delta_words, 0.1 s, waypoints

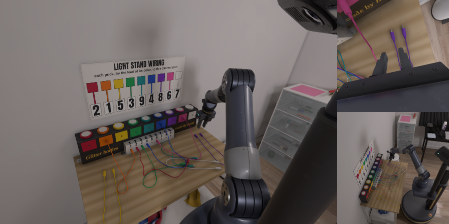R 242 595 909, -10 98 18, 91 1 41, 30. Base. Camera 712, 3 49 87, 100 -5 0

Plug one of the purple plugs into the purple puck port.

R right 30 down 24 away 30 tipaway 1 ccw 3 B500501500
